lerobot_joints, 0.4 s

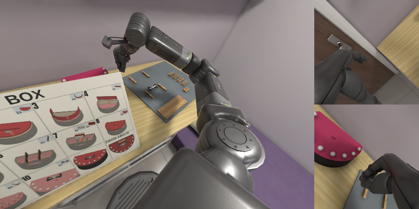R joints 88 61 -57 108 64 -86 43, 554 -311 142, 0 -1 -100, 100 -5 0, 0, tips 15 44 125, 24 52 126, 6 53 125, -10 41 61, -22 40 55. L joints 112 40 -54 47 79 -92 -21, 658 377 281, -1 0 -100, -89 45 1, 96, tips 15 13 123, 23 -104 125, 6 -106 126, -10 -40 66, -21 -39 59. Torso joints 163. Base. Head -47 43. Camera 145 -61 456, 35 -54 -77, -72 -68 14
{"right_j1.pos": 87.8, "right_j2.pos": 61.4, "right_j3.pos": -56.6, "right_j4.pos": 108.1, "right_j5.pos": 63.8, "right_j6.pos": -86.2, "right_j7.pos": 42.9, "right_grip.pos": 0, "right_thumb_x.pos": 14.9, "right_thumb_y.pos": 44.0, "right_thumb_z.pos": 124.6, "right_index_x.pos": 23.7, "right_index_y.pos": 52.1, "right_index_z.pos": 125.9, "right_middle_x.pos": 6.3, "right_middle_y.pos": 53.0, "right_middle_z.pos": 125.1, "right_ring_x.pos": -9.7, "right_ring_y.pos": 40.8, "right_ring_z.pos": 61.4, "right_little_x.pos": -21.5, "right_little_y.pos": 40.1, "right_little_z.pos": 55.5, "left_j1.pos": 111.6, "left_j2.pos": 40.2, "left_j3.pos": -54.4, "left_j4.pos": 46.7, "left_j5.pos": 79.4, "left_j6.pos": -92.0, "left_j7.pos": -21.1, "left_grip.pos": 100, "left_thumb_x.pos": 14.7, "left_thumb_y.pos": 12.6, "left_thumb_z.pos": 122.8, "left_index_x.pos": 23.3, "left_index_y.pos": -103.9, "left_index_z.pos": 124.9, "left_middle_x.pos": 6.2, "left_middle_y.pos": -106.2, "left_middle_z.pos": 125.6, "left_ring_x.pos": -9.8, "left_ring_y.pos": -39.9, "left_ring_z.pos": 65.7, "left_little_x.pos": -21.3, "left_little_y.pos": -39.3, "left_little_z.pos": 59.5, "t1.pos": 163.0, "forward.pos": 0.0, "left.pos": 0.0, "turn_left.pos": 0.0, "pan.pos": -47.3, "tilt.pos": 43.3}

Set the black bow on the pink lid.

{"right_j1.pos": 82.7, "right_j2.pos": 70.5, "right_j3.pos": -55.1, "right_j4.pos": 115.0, "right_j5.pos": 63.2, "right_j6.pos": -78.8, "right_j7.pos": 43.5, "right_grip.pos": 27, "right_thumb_x.pos": 14.8, "right_thumb_y.pos": 25.8, "right_thumb_z.pos": 124.3, "right_index_x.pos": 24.9, "right_index_y.pos": 69.0, "right_index_z.pos": 125.5, "right_middle_x.pos": 6.3, "right_middle_y.pos": 68.5, "right_middle_z.pos": 125.6, "right_ring_x.pos": -9.7, "right_ring_y.pos": 40.8, "right_ring_z.pos": 63.4, "right_little_x.pos": -21.5, "right_little_y.pos": 40.1, "right_little_z.pos": 57.5, "left_j1.pos": 111.6, "left_j2.pos": 40.3, "left_j3.pos": -54.4, "left_j4.pos": 46.8, "left_j5.pos": 79.4, "left_j6.pos": -92.0, "left_j7.pos": -21.1, "left_grip.pos": 100, "left_thumb_x.pos": 14.8, "left_thumb_y.pos": 12.6, "left_thumb_z.pos": 122.7, "left_index_x.pos": 23.3, "left_index_y.pos": -105.4, "left_index_z.pos": 125.0, "left_middle_x.pos": 6.1, "left_middle_y.pos": -106.4, "left_middle_z.pos": 125.6, "left_ring_x.pos": -9.9, "left_ring_y.pos": -39.9, "left_ring_z.pos": 65.7, "left_little_x.pos": -21.1, "left_little_y.pos": -39.3, "left_little_z.pos": 59.4, "t1.pos": 163.0, "forward.pos": 0.1, "left.pos": 0.0, "turn_left.pos": 0.0, "pan.pos": -47.3, "tilt.pos": 43.3}
